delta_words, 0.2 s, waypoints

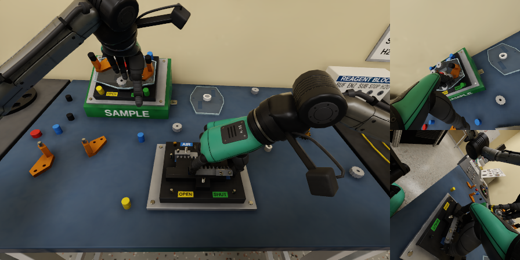R 57 323 227, -1 98 21, -100 0 -5, 47, tips 15 5 124, 15 90 126, 6 44 67, -10 40 59, -21 39 54. L -125 247 402, 0 100 0, 27 0 -96, 96, tips 15 12 123, 21 -106 124, 4 -106 126, -13 -107 122, -28 -104 102. Base. Head -16 32. Camera 380, 4 69 73, 100 -5 0

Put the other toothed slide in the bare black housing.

R left 1 tipaway 0 close 15t502524498i501482501m500500497r500501498l500501498 L right 0t500500500i500500500m500499500 B500500500 E499500
